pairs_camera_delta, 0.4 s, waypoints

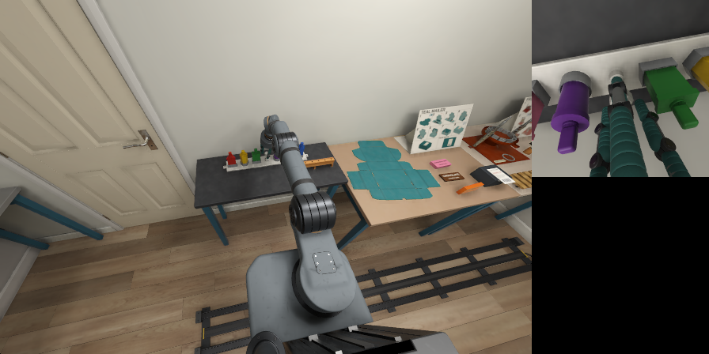R 6 -152 1137, -8 36 93, -72 63 -31, 42. Base. Head -9 52. Camera 878, 0 -61 -79

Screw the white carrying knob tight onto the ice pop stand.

position x=-1 y=+0 z=+0 rotation rx=+3.9 ry=-18.1 rz=-46.1
